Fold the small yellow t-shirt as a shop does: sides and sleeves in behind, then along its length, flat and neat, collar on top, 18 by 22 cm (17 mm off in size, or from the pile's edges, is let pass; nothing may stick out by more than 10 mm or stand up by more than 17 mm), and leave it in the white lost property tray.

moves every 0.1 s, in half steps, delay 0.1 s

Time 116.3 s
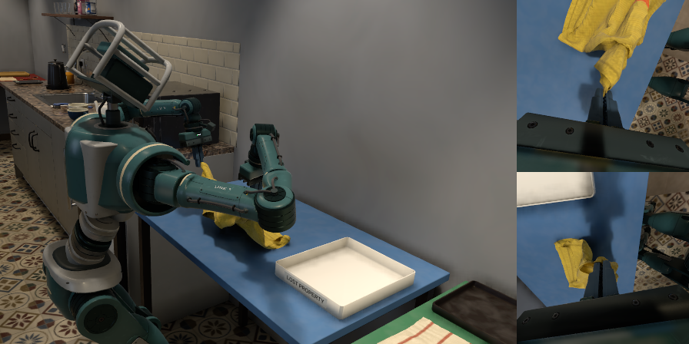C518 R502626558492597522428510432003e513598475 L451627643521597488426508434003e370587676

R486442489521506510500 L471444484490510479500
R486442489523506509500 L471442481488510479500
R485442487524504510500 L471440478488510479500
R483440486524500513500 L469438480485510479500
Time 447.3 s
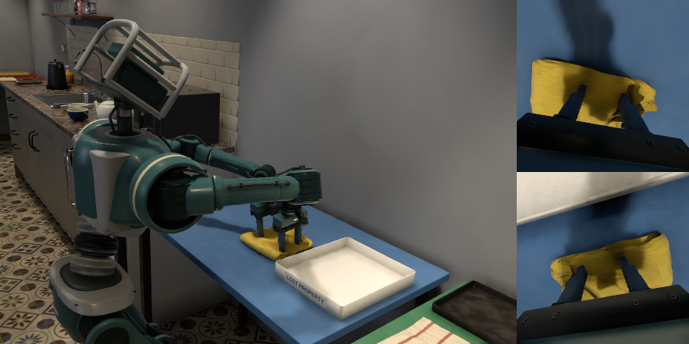C518 R534676583506599512421512440060e531595506 L518674605513599503579488560060e440610630

R510502507 L510502507
R508502509500500500510 L510502507500500500510
R510502507 L508502509
R510504507500500500510 L508502509503500500510
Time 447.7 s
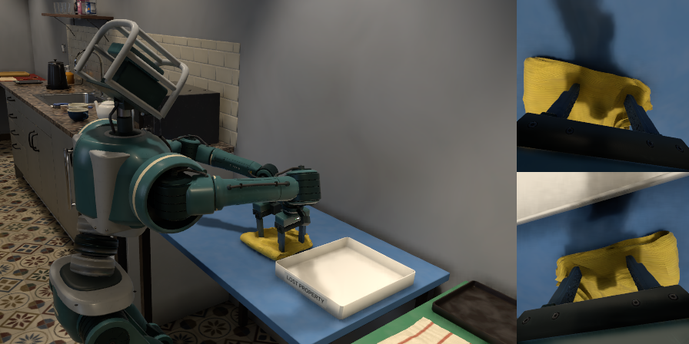C518 R536676585506599511421512440079e531596508 L519674607513599503579488560079e442610629

R510502507 L510502507
R508502509500500500511 L510502507500500500510
R511502509 L510502507
R511502509501500499511 L510502507501502499510
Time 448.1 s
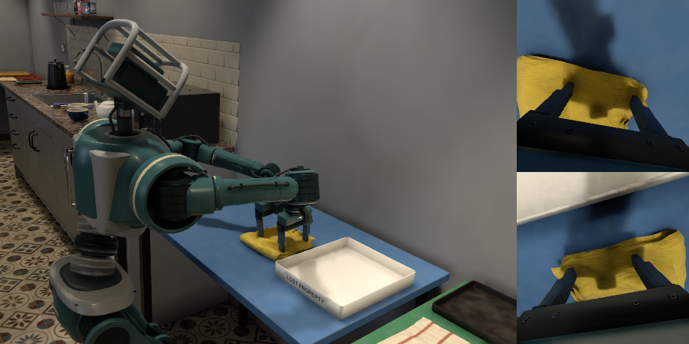C518 R537676586506599511420511440097e530596509 L521674608512599503579488560098e443609628

R510502507 L510502507501500499500
R507502507 L507502507
R506502506500500500497 L506504506
hold
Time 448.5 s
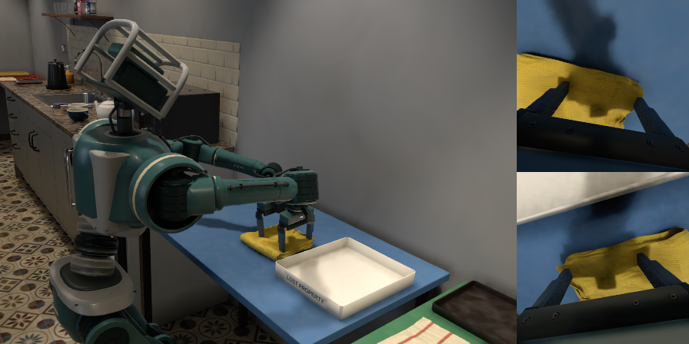C518 R539676587506599511420511440108e530597510 L523674609512599503579488560108e444609627

hold
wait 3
R503498500 L503498500
R503494500 L503494500
R503486500501500499500 L503488500
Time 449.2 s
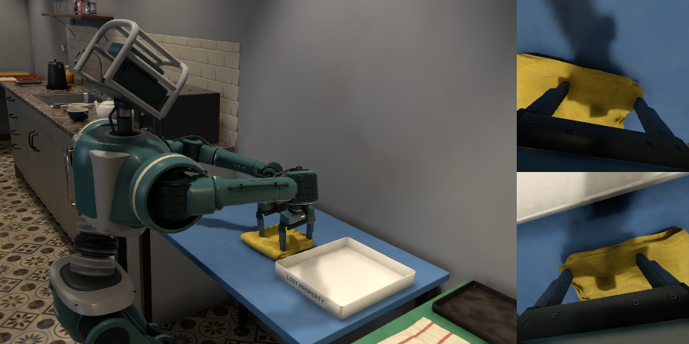C518 R539676588505599511420511440105e530597511 L523674610512599503579488560108e444609627

R501480501501500496500 L503482500501502499500
R501472501 L503474500
R501468501 L503470500
R503464500 L501468501
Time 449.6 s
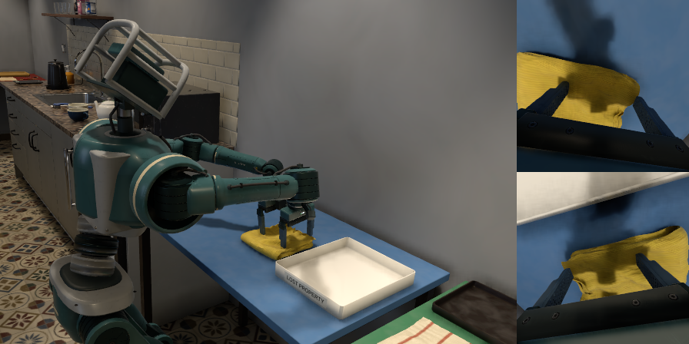C518 R539672588507599512421513440105e530595510 L524670610513599503580488559108e444607627

R501462499499500499500 L501466501501500501496
R501462496 L499464501
R501464496497500500497 L497462503503500503494
R504464496497500500500 L496464504
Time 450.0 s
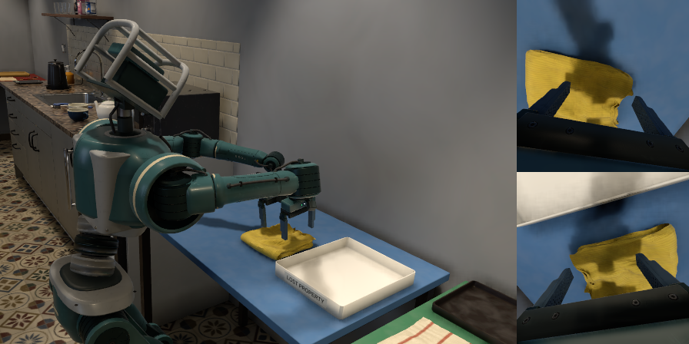C518 R540664587508599511421513440105e530591508 L524663610512599504580488559104e444604627

R504468496497500500495 L496468504500500503500
R504472496497500500500e497478500 L496472507500498503500
R501476496 L496474507
R501482499499500499500 L496482504501500501500
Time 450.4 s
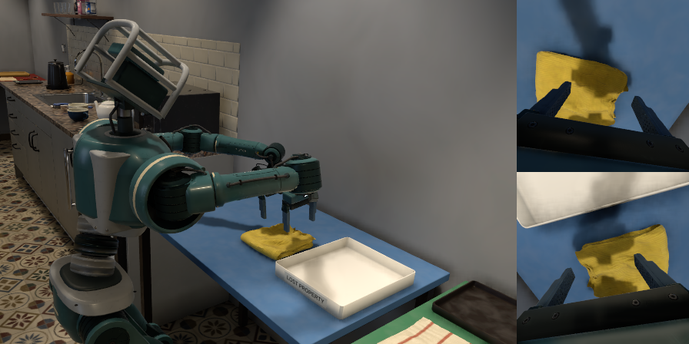C518 R541657586508599509421512440100e530588508 L523656611511599505580489559102e444600628

R501488499 L497488503
R501496499
L501498501
hold
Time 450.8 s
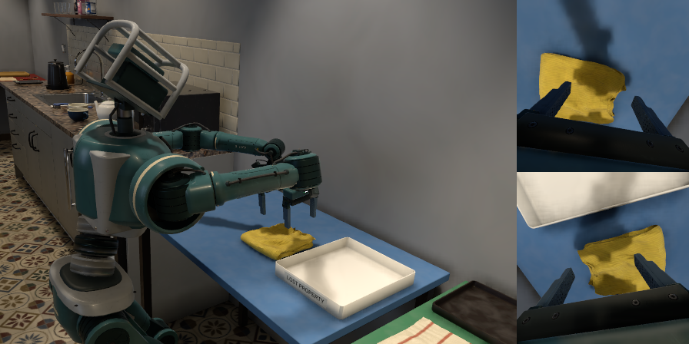C518 R541655586508599509421512440100e530586508 L522653611510599505580489559102e444599628

L500500500
B500499500
B503494500
B508487500
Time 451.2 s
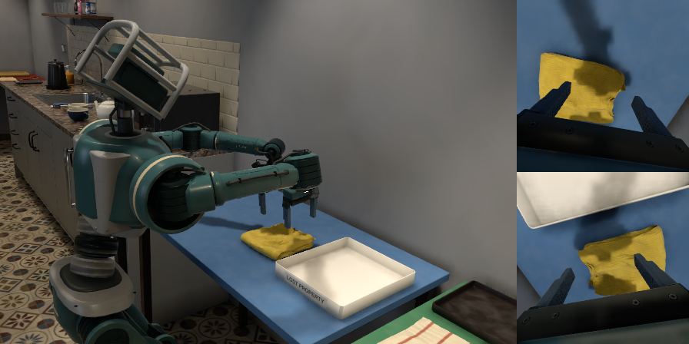C518 R541655586508599509421512440100e530586508 L522653611510599505580489559102e444599628

B513479500
B515477500
B512480500
B507489500
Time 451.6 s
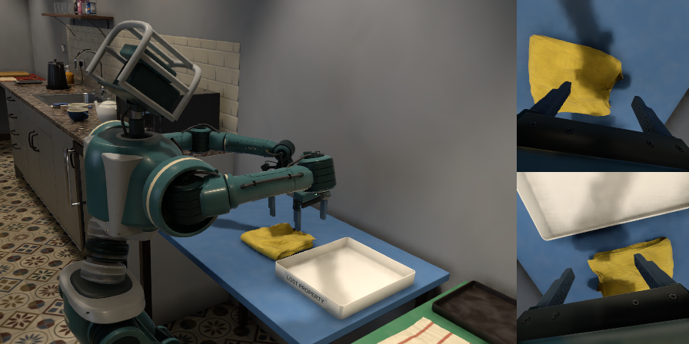C518 R550655582508599509421512440100e538586505 L532653608510599506580489559102e452599625

hold
hold
hold
hold
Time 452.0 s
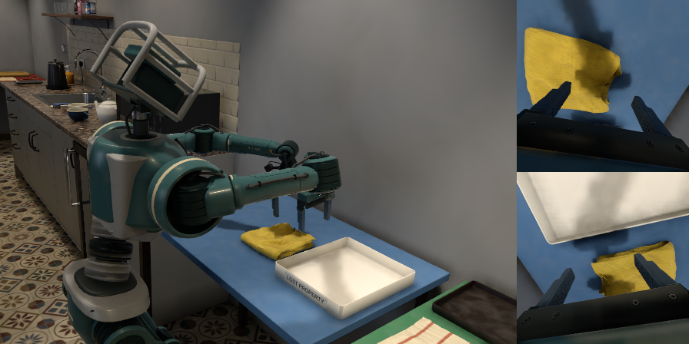C518 R552655582508599509421512440100e541586503 L533653607510599505580489559102e455599624

hold
hold
R500500503 L500500503500500500497
R501502504499500501496 L500502506
R500504508 L500504508499500501494
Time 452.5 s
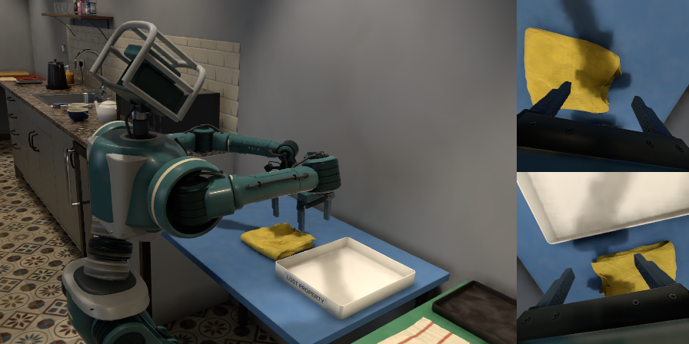C518 R552655582508599509421512440099e541586504 L533653608510599506580489559099e455599624

R500504514497500503494 L498506513499500504492
R501506518496500504500 L500506517497498506500
R504508521496500504494 L500508523497498506493
R503512523496500504500 L500512523497498506500
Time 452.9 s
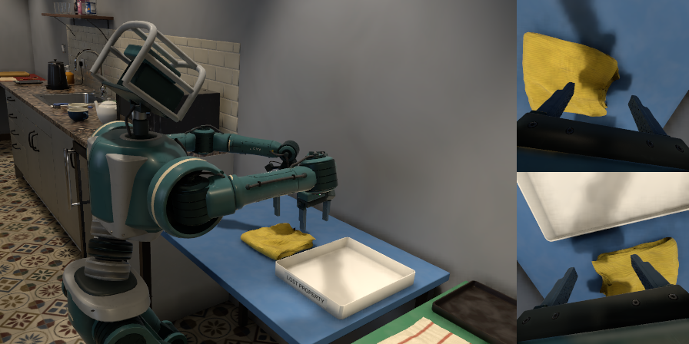C518 R552656585506600506420508440086e539587507 L533654611507600504580492560086e455599624

R501514524494500506493 L498514521496498507493
R501518524494500506500 L498518521496498507500
R500520523493500507494 L497520523496500507494
R498522518493502507500 L497522520496500507500
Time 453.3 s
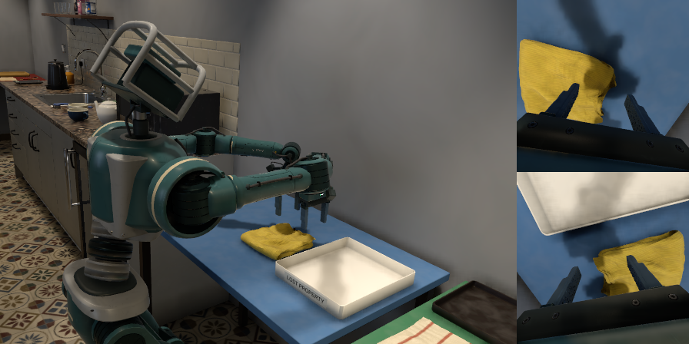C518 R552659590502600502420503440073e536591515 L533658615502600501579497561072e456601622

R498524518494502506495 L497524517494500508495
R497528517494500506500 L497528514494500508500
R497532514496500507495 L497530514496500507495
R497532511496500507500 L497532511496500507500
